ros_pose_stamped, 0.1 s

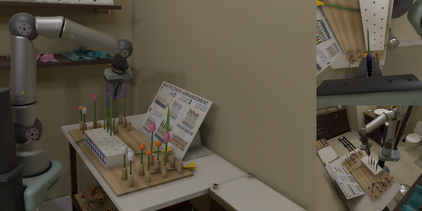R 315 -249 289, 27 27 -93, -70 72 0, 12. Camera -920 -733 670, 93 21 -31, 24 -97 4
pose: {position: {x: 0.3155, y: -0.2491, z: 0.2889}, orientation: {x: -0.370, y: 0.909, z: 0.074, w: 0.177}}
gripper: {position: 0.0124}

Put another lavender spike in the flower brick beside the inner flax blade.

pose: {position: {x: 0.3161, y: -0.2499, z: 0.2854}, orientation: {x: -0.370, y: 0.909, z: 0.074, w: 0.177}}
gripper: {position: 0.0104}
